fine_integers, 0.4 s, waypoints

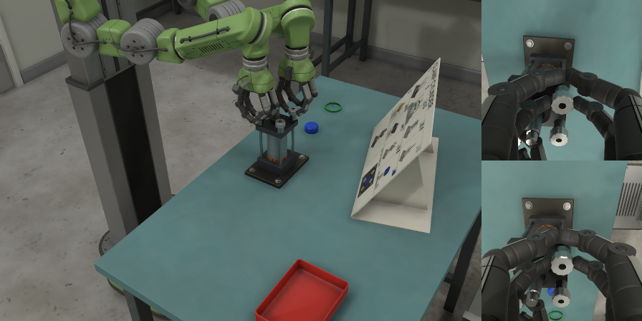R 537 -54 189, -1 0 -100, -100 -4 1, 0, tips 18 -8 142, 18 4 141, -18 18 146, -18 -18 146. L 599 45 190, 0 0 -100, 100 4 0, 0, tips 19 9 143, 18 -4 141, -18 -17 146, -18 19 146. Base. Camera 1219 -993 935, -49 62 -61, 81 59 -5
53724,-5380,18922,22651,-21700,-85,0,1842,-810,14233,1842,392,14080,-1842,1849,14599,-1842,-1811,14583,59865,4491,19029,21710,22645,34,0,1850,869,14264,1842,-365,14086,-1842,-1725,14573,-1842,1931,14619,0,0,0

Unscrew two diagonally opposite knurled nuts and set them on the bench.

52855,-5171,18972,16485,-26765,47,3420,1842,-2437,14645,1842,2505,14669,-1842,2590,14662,-1842,-2647,14679,60729,4350,19036,26732,16463,-4,3383,1850,2444,14626,1842,-2550,14644,-1842,-2647,14662,-1842,2566,14674,3,-9,0
